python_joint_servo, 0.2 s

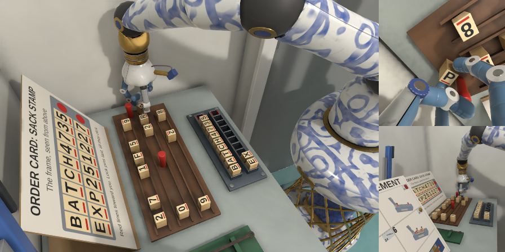R joints 9 60 -52 78 48 65 -92, 500 -348 43, 0 -1 -100, 91 42 -1, 36, tips 0 29 102, 22 12 146, -21 12 146. Torso joints 550. Base. Camera 627 233 568, -29 -62 -73, -91 42 1
arm.servo_j([0.162, 1.050, -0.901, 1.355, 0.841, 1.128, -1.601])
arm.gripper.move(0.036)
arm.move_thumb(0.000, 0.029, 0.102)
arm.move_index(0.022, 0.012, 0.146)
arm.move_middle(-0.021, 0.012, 0.146)
torso.move(0.550)
base.move(0.000, 0.000, 0.000)

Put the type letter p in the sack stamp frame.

arm.gripper.move(0.031)
arm.move_thumb(0.000, 0.028, 0.102)
arm.move_index(0.017, 0.009, 0.146)
arm.move_middle(-0.016, 0.009, 0.146)
